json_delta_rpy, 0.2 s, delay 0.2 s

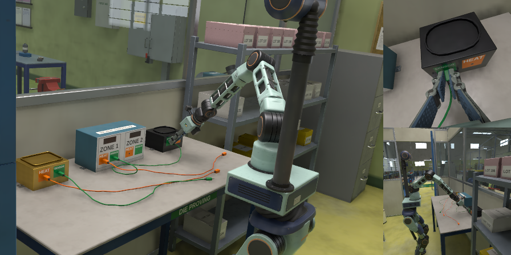R 678 -265 885, 67 0 -74, 0 -100 0, 11. Base. Camera -566 1318 1515, 56 -78 -27, -79 -61 11

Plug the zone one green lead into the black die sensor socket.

{"arm": {"grip": 0.26}}
